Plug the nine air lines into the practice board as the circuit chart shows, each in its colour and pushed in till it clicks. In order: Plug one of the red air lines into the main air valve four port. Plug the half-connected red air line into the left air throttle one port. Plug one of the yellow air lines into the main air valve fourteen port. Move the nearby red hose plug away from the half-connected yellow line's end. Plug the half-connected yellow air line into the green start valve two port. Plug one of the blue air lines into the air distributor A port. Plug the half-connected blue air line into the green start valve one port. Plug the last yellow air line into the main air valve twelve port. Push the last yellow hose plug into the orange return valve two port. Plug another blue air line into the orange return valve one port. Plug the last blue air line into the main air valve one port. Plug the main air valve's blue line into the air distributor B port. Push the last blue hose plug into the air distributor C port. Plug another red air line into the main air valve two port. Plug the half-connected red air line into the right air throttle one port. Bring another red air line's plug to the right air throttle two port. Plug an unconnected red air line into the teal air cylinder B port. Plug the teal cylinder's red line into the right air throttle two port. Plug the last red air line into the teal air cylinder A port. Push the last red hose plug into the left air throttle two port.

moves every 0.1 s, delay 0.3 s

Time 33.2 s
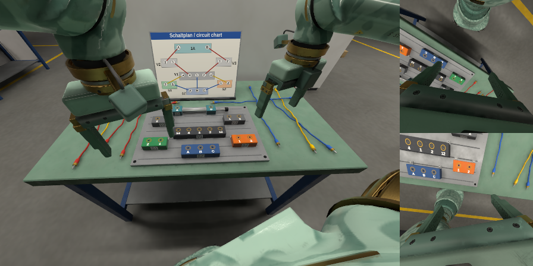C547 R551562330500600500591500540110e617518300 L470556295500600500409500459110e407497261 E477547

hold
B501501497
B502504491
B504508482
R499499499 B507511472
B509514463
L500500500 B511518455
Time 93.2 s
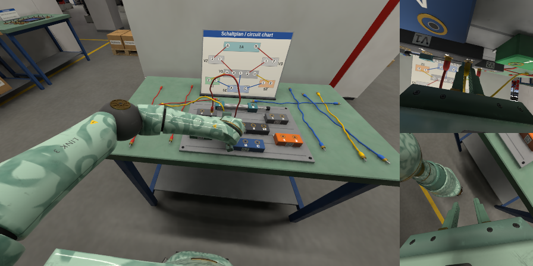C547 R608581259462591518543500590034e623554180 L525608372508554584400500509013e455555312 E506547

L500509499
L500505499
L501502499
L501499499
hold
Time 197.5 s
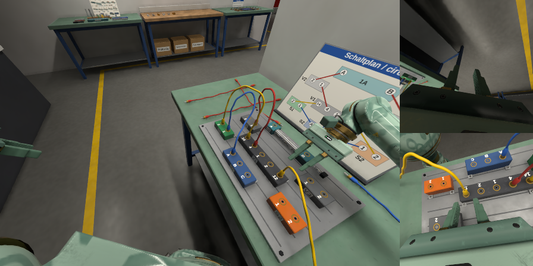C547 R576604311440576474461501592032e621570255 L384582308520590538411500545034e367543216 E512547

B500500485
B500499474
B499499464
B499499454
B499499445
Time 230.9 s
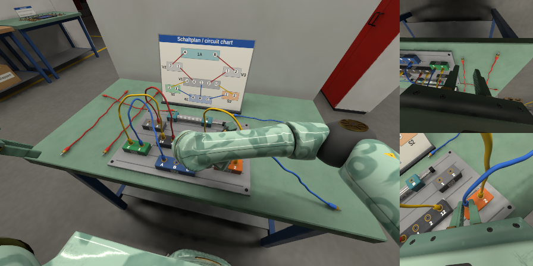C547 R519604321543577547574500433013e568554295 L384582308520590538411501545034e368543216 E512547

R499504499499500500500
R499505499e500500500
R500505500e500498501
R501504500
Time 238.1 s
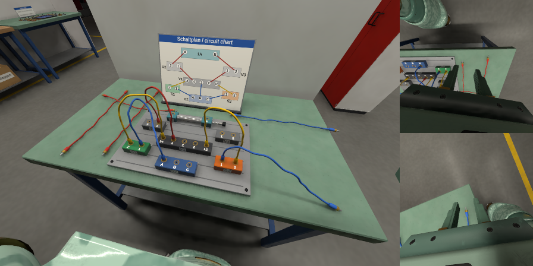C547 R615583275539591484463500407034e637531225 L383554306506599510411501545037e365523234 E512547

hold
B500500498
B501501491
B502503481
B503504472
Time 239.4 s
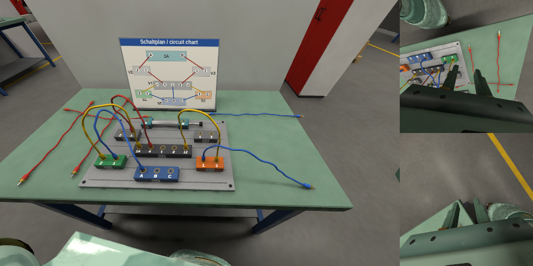C547 R615583275539591484463500407034e637531222 L383554305506599510411501545037e365523238 E512547

B508510421
B508510421
B508509423
B508509426
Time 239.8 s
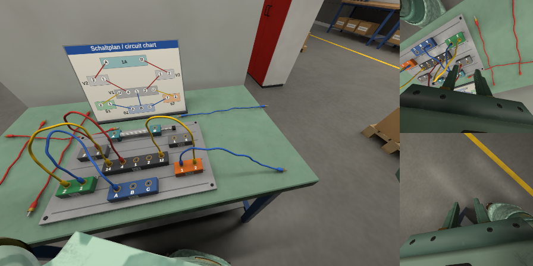C547 R615583275539591484463500407034e637531222 L383554305506599510411501545037e365523238 E512547

B508509430
B507509435
B506508440
B505507447
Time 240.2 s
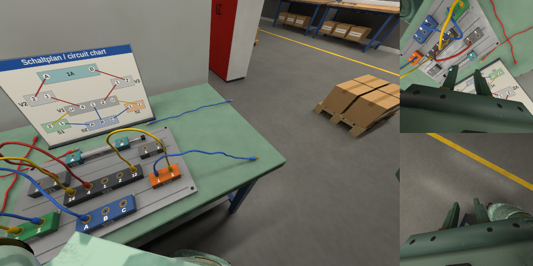C547 R615583275539591485463500407034e637531222 L383554305506599510411501545037e365523238 E512547

B504505455
B504504464
B503504473
B502503483
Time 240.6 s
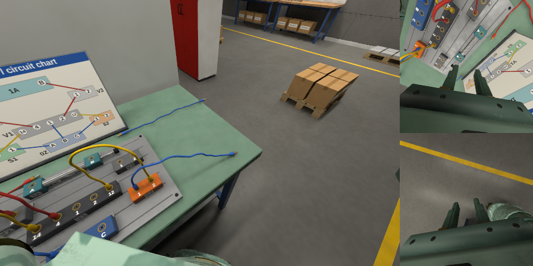C547 R615583275539591484463500407034e637531223 L383554305506599509411501545037e365523236 E512547

B501501492
hold
hold
hold
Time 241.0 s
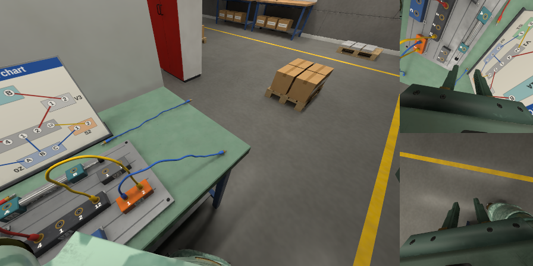C547 R615583275539591484463500407034e637531225 L383554305506599509411501545037e365523234 E512547

hold
hold
L500503502499500500500
L498509507498501500500
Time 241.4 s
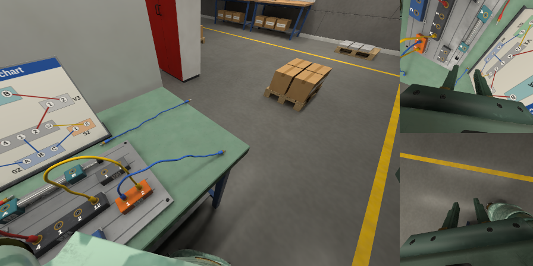C547 R615583275539591484463500407034e637531225 L383554305506599510411501545037e365523233 E512547

L497517514496503499500e497510520
L497525519493504499500e496517529
L498533524491505500500e498519539
L500540527489506502500e501520545
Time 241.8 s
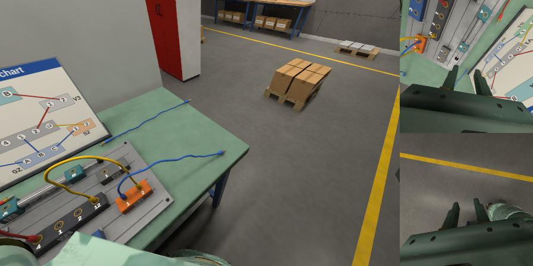C547 R615583275539591485463500407034e637531226 L382557308506600507411502546037e364525238 E512547

L503545529488508504500e505521549
L507548530487509506500e510522553
L510550529485511509500e516524556
L512549528485513512500e523521558
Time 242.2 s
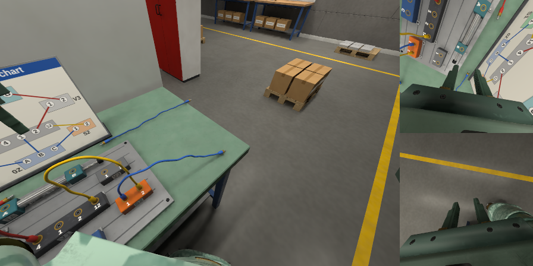C547 R615583275539591484463500407034e637531225 L381573319506599491415509553037e364534257 E512547

L514545527486514514500e528517554
L514537526488515516500e533515552
L513530524489516518500e536514546
L512522523491516518500e536511539
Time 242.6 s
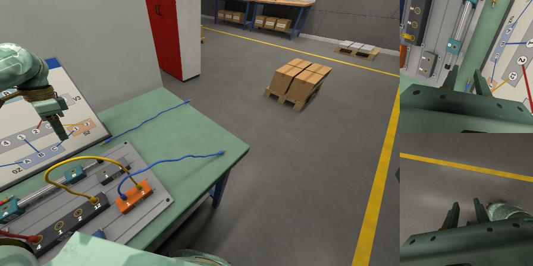C547 R615583275539591484463500407034e637531225 L386594331489594469424512564037e374543282 E512547

L512515522493514517500e535508533
L510508520495513516500e532506527
L508503516497511514500
L506501512499508510500
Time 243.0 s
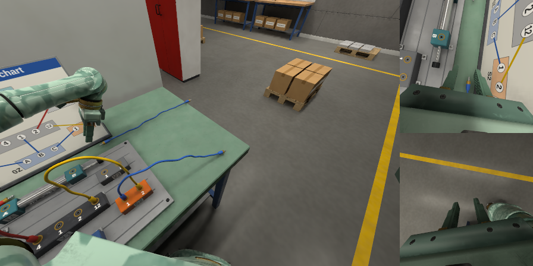C547 R615583275539591484463500407034e637531225 L391607342458581460439507579037e390548301 E512547

L504500507499505506500
L502499503
hold
hold
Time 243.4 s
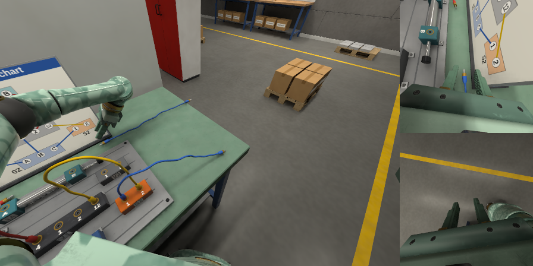C547 R615583275539591484463500407034e637531225 L394608349438570464450501586037e398549307 E512547

L500512498500498500483e504503502
L500524498500497501500e509510504
L500527499500497501500
L501523499
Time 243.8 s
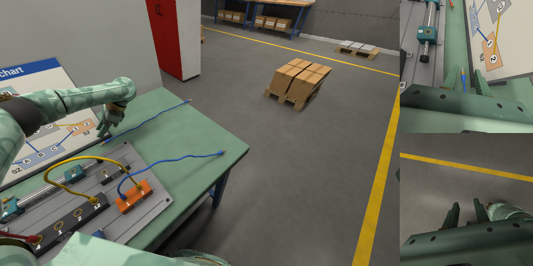C547 R615583275539591484463500407034e637531225 L395609350437569464450500587037e400550308 E512547

L500513499
L500504499
hold
hold
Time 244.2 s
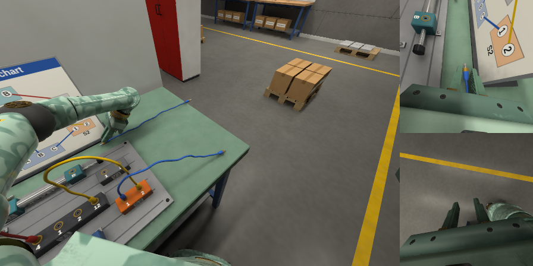C547 R615583275539591484463500407034e637531225 L395620349438568461447500585020e403556309 E512547

hold
hold
L500499500
L500499501
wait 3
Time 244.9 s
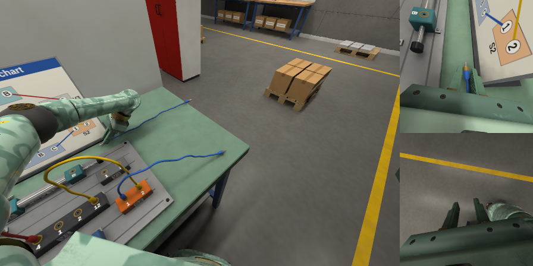C547 R615583275539591484463500407034e637531225 L395620349438568461447500585020e403556309 E512547

L500501499
L500503499
L500504500
L500504500
L500504499
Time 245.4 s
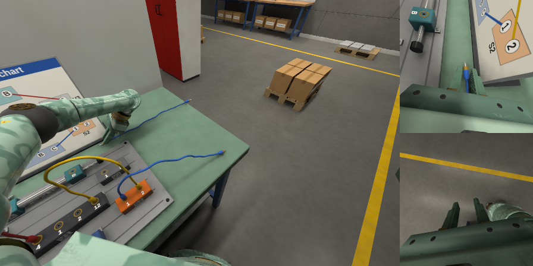C547 R615583275539591484463500407034e637531225 L395620349438568461447500585020e403556309 E512547

L500504499
L500504500
L500500500
hold
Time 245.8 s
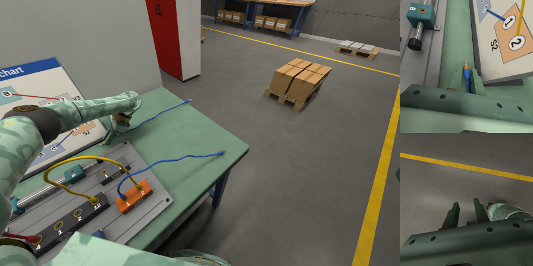C547 R615583275539591484463500407034e637531225 L395622349438568461447500585020e404557309 E512547

hold
hold
hold
hold
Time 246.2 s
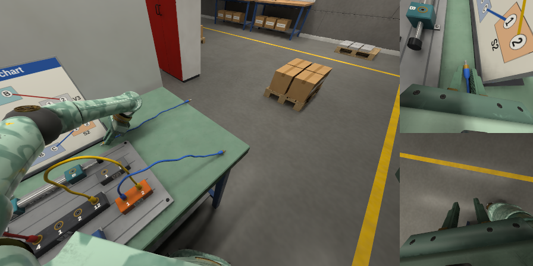C547 R615583275539591484463500407034e637531225 L395622349438568461447500585020e404557309 E512547

L499500500500500500480
hold
hold
hold
hold
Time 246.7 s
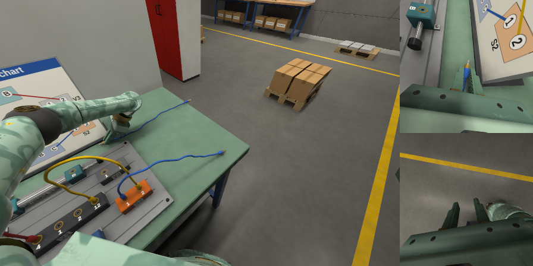C547 R615583275539591484463500407034e637531225 L395622349438568461447500585013e404557309 E512547

hold
L500489500502500497500
L501477500505501493500
L502473498506504490500
L502475496506508488500
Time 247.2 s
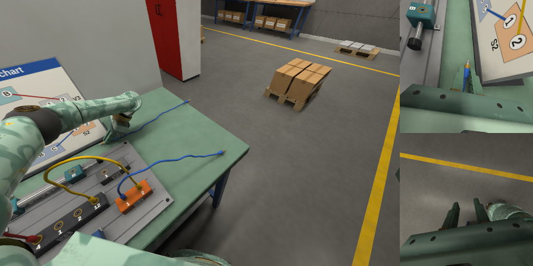C547 R615583275539591484463500407034e637531225 L395620349439569462447500585013e402556308 E512547

L502480494505512488500
L502486493504513489500
L502488493504514490500
L503489492503515490500
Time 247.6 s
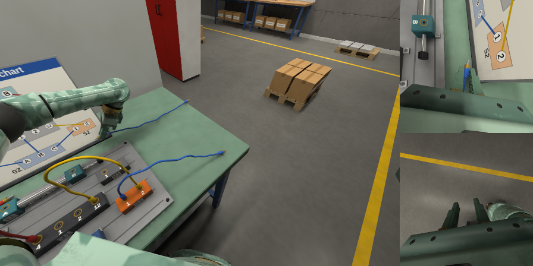C547 R615583275539591484463500407034e637531225 L396610348448582476458500591013e389549300 E512547

L503488492503514489500
L503488492502514488500
L503488491501514488500
L503488491501514489500
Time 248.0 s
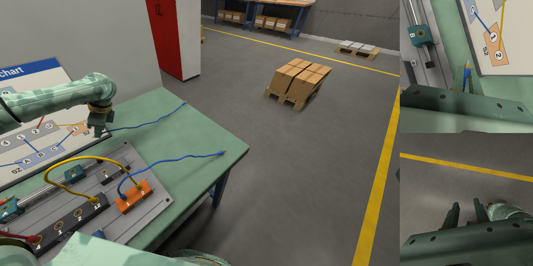C547 R615583275539591484463500407034e637531225 L397605345458590492479499598013e380546291 E512547

L504488491500515489500
L504488490499515488500
L504489488499514488500
L504490486499514488500
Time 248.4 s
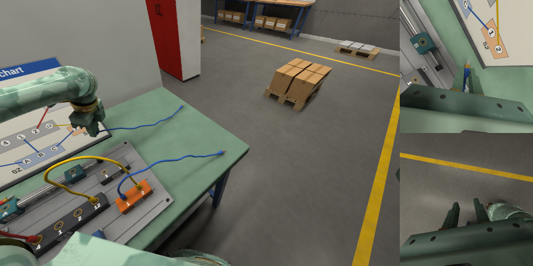C547 R615583275539591484463500407034e637531225 L399599341474596501502500600013e373543281 E512547

L504491484498514488500
L503492482497514489500
L503495478496515489500
L503497474496515489500
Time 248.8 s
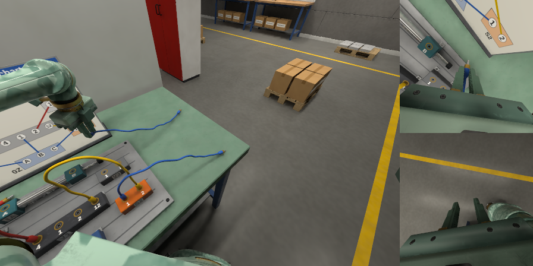C547 R615583275539591484463500407034e637531225 L401595335492600502524500597013e368540272 E512547

L503500471495514489500
L502502467494514489500
L502505463494514490500
L502507460493514490500
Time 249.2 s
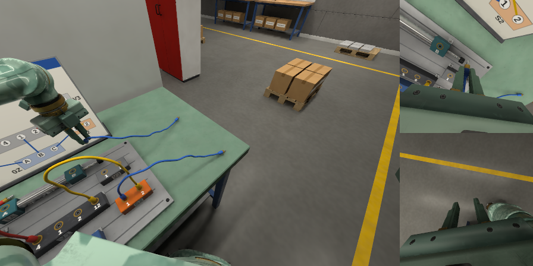C547 R615583275539591484463500407034e637531225 L403594324508600496545500589013e365537262 E512547

L501508458492514490500
L501508457492514490500e498496478
L501507456491513490500
L500505453489511490500
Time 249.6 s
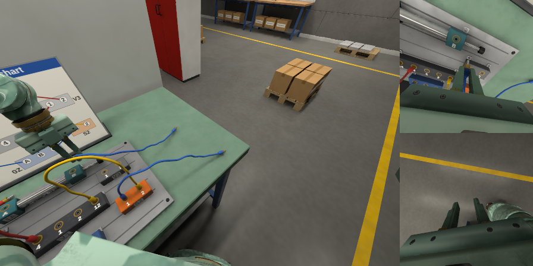C547 R615583275539591484463500407034e637531225 L403597306521596483563500578013e363532251 E512547

L500502451487507489500
L500499452487504489500
L500497456487500489500
L500497461487497489500e502494482
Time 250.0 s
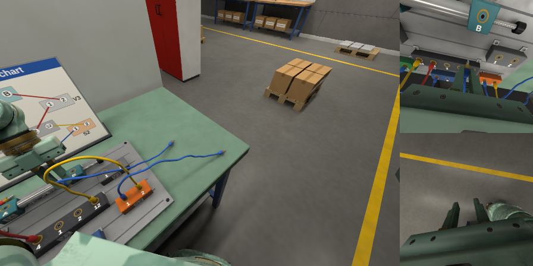C547 R615583275539591484463500407034e637531225 L404599286533587464574500567013e363530241 E512547

L499505474491497492500
L499514488495498496500
L499511496
hold
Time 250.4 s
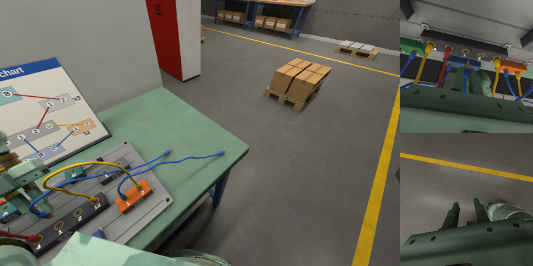C547 R615583275539591484463500407034e637531226 L405599270547574452573499569013e364527233 E512547

L500500499
hold
hold
hold
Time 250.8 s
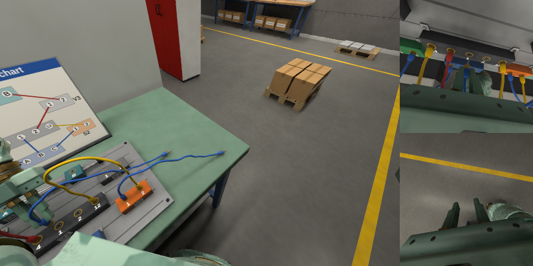C547 R615583275539591484463500407034e637531226 L404602268548573451572500569013e364528234 E512547

L500500500
L500502500
L500504501
L500505501
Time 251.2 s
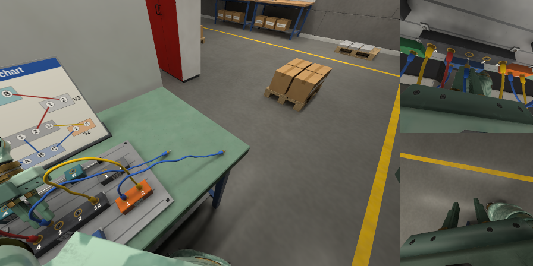C547 R615583275539591484463500407034e637531225 L404602268548573451572500569013e364528234 E512547

L500505500
L500505500
L500505500
L500505500
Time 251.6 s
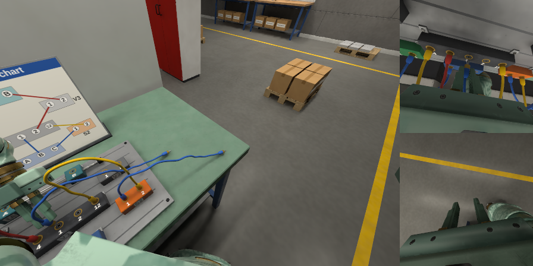C547 R615583275539591484463500407034e637531225 L405604269548573451572500569013e363528235 E512547

L500505500
L500505500
L500505500
L500504500500500501500
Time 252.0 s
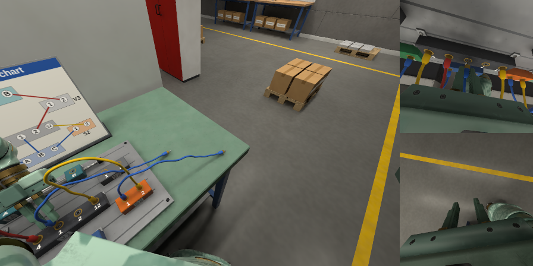C547 R615583275539591484463500407034e637531225 L405607269548573450572500569013e363529237 E512547

hold
hold
hold
L500506500
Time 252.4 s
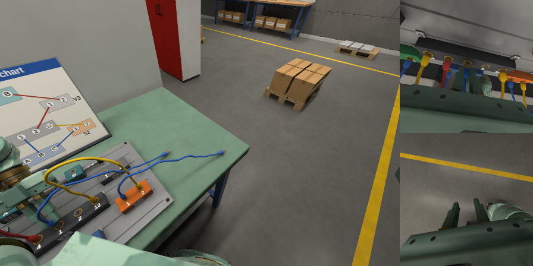C547 R615583275539591484463500407034e637531226 L404608269547573450572501569013e363529237 E512547

L500510500
L500513499
L500515499
L499513499
hold
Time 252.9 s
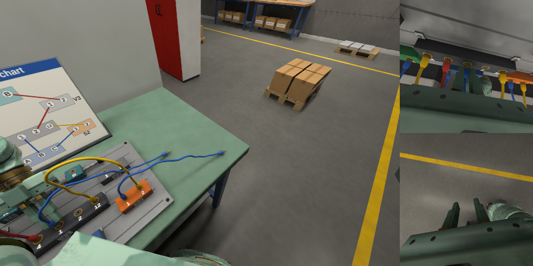C547 R615583275539591485463500407034e637532226 L404609269548572449572501569013e363530239 E512547

hold
hold
L500505499
L500500499
